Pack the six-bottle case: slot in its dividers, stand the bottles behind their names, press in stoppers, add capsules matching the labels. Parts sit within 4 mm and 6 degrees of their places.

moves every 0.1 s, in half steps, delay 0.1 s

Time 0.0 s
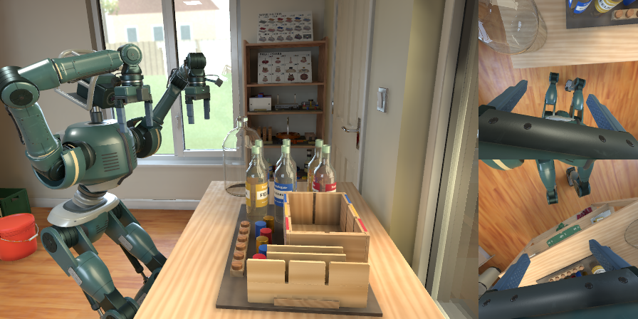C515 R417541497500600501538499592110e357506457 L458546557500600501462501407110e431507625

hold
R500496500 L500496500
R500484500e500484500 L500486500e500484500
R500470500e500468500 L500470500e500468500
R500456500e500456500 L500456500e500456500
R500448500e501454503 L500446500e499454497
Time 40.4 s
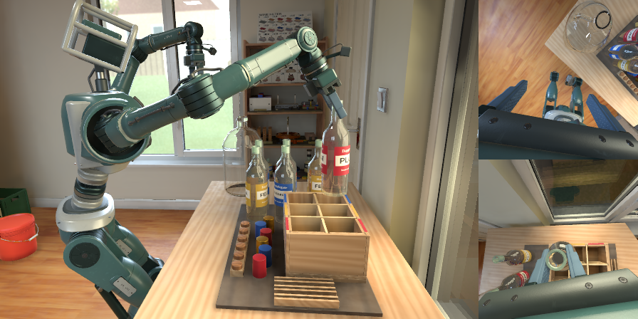C515 R565532458550587502504500400028e474514426 L453516588500600501540501408110e385476616

R487490391500518500500e476512460
R485490398500518500500e475510465
R488490419501514498500e480506473
R489490436499510497500e481502478
R491488459501508498500
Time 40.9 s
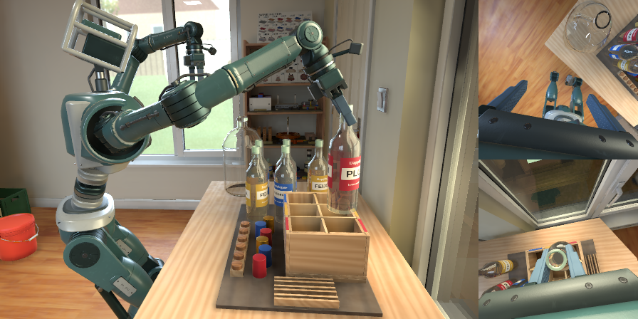C515 R562532432549587495490500401028e469516418 L453516587500600501540501408110e385477616

R495490475
R497490491500502500500
hold
hold
hold
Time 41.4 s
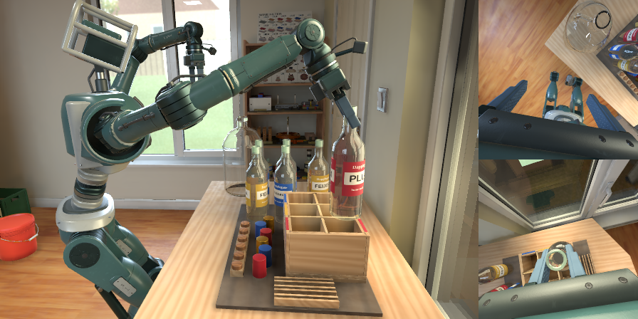C515 R562532427549587493487500401028e468516417 L453516587500600501540501408110e385477616

hold
hold
R493488503
R492486505
hold
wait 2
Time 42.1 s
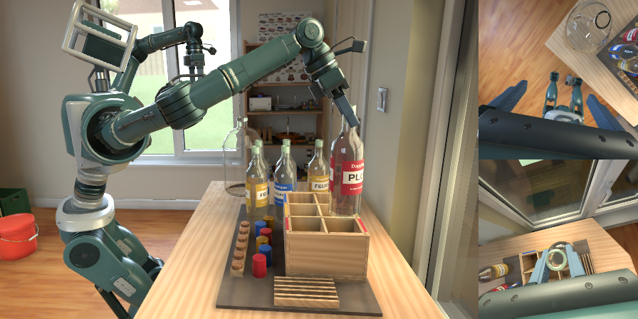C515 R561532428549587493487500401028e468516417 L453516587500600501540501408110e385477616

R494498501
R493508503
R492518505
R494522506
R495524504
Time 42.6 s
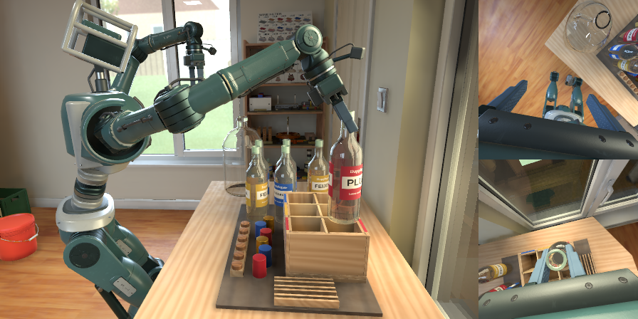C515 R561537428549587493487500401028e467519415 L453516587500600501540501408110e385477616

R496526502
R494532501
R494540501
R494552501
R496560502
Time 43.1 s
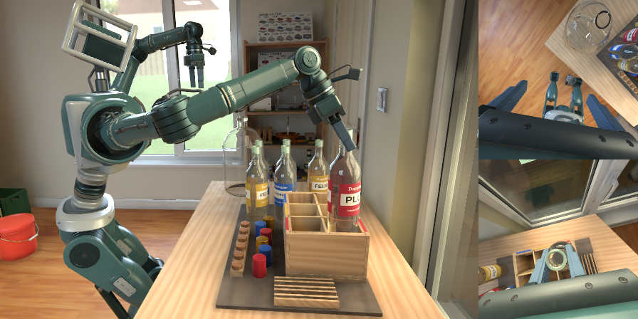C515 R561548428550586493487500401028e465524411 L453516587500600501540501408110e385477616

R496562502
R494554501
R494540501
R494528501
R496516502
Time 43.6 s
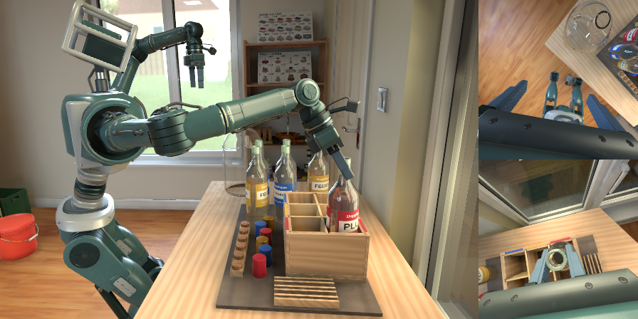C515 R561564428550587493487499401028e463529409 L453516587500600501540501408110e385477616

R496508502
R497502501
R497504501500500500522
hold
hold
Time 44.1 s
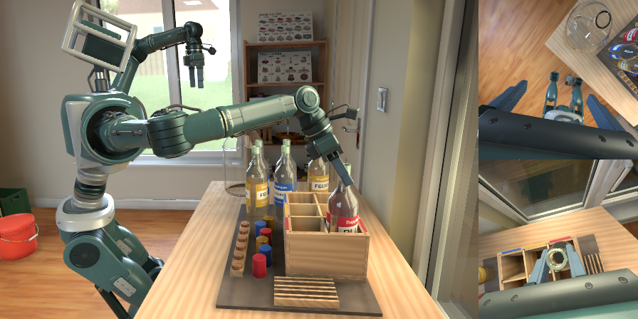C515 R561566429550586493487500401039e463530408 L453516588500600501540501408110e385477616

R499506497
hold
hold
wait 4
R501502498
hold
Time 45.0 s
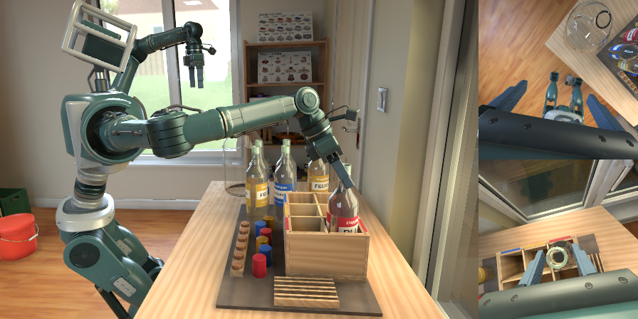C515 R560566428549587493487499401050e463530408 L453516588500600501540501408110e385477616

R501502498
hold
hold
R500486500
R500470500
R502440501
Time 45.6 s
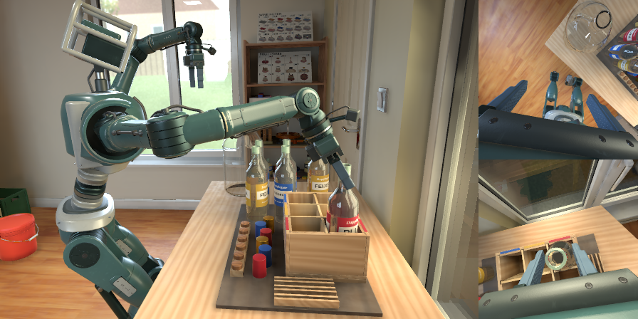C515 R561565428549587493487499401050e464529409 L453516588500600501540501408110e385477616

R502420508500496500500e512472515
R504426538500488500500e513468520
R505450570500478500500
R506480597500476500500
R507498610500480500500
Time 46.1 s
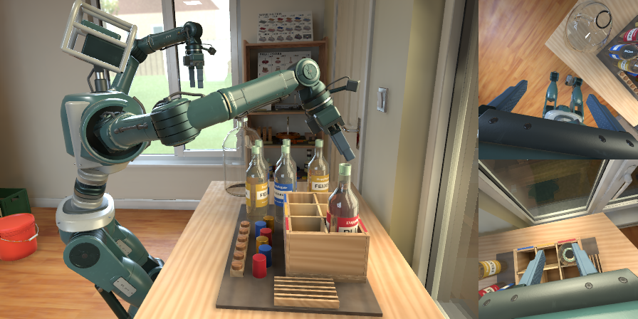C515 R562550438550587499497500400050e468523414 L453516588500600501540501408110e385477616

R510508614500484500500
R509508615500484500500
R510510614500486500500
R508510613500488500500e532484554
R508508613500488500500
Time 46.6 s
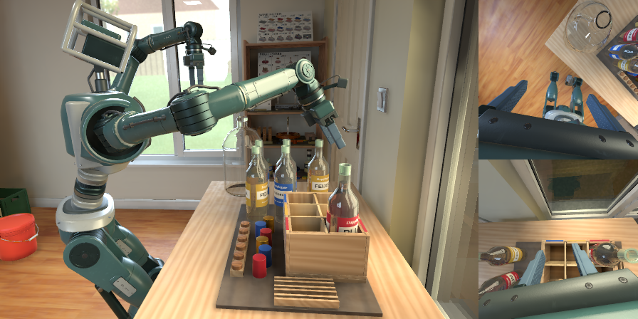C515 R564552467550587505511499401050e476520427 L453516588500600501540501408110e385477615

R507506614500488500500
R508508613502488501500
R511508612501488498500
R511508612501488498500
R508508613500488500500
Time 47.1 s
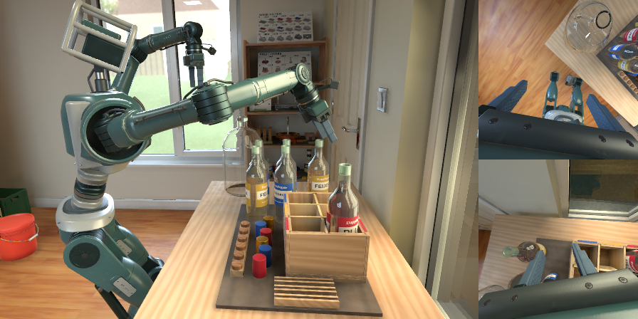C515 R567554497549587511522500402050e484518445 L453516588500600501540501408110e385477615

R508508605500488500500
R507506595500488500500
R505504570501492498500
R502502544501496498500
R502500518
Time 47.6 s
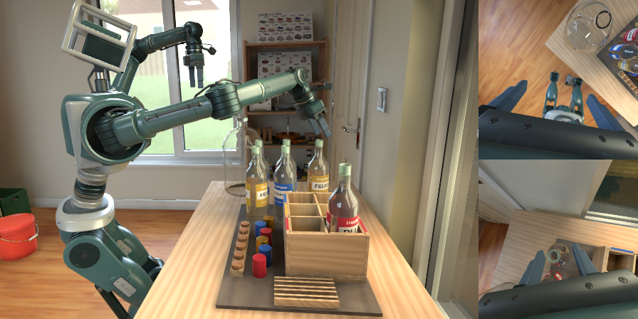C515 R568555521548587515531500405050e488519463 L453516588500600501540501408110e385477615

hold
hold
hold
R498510499
R497524498500498500500
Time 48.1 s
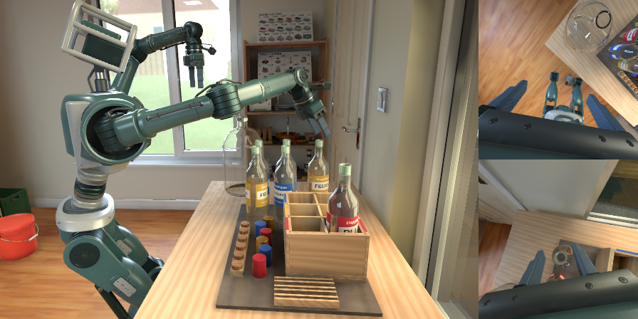C515 R569556522548587516531500405050e488519463 L453516588500600501540501408110e385477616

R497542498
R499552497
R500552500
R500542500e504510498
R500532500
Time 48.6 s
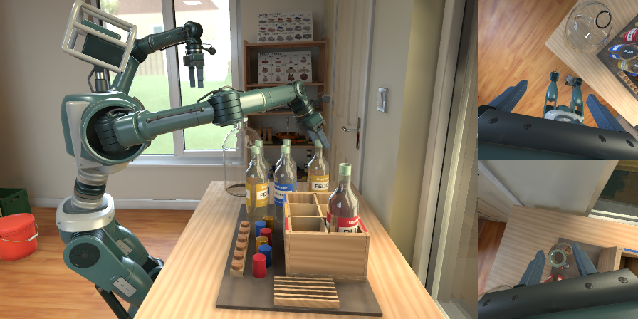C515 R568568522548587516532500405050e488524461 L453516588500600501540501408110e385477616

R500524500
hold
R500504500
hold
R500500500500500500460
R500500500500500500460
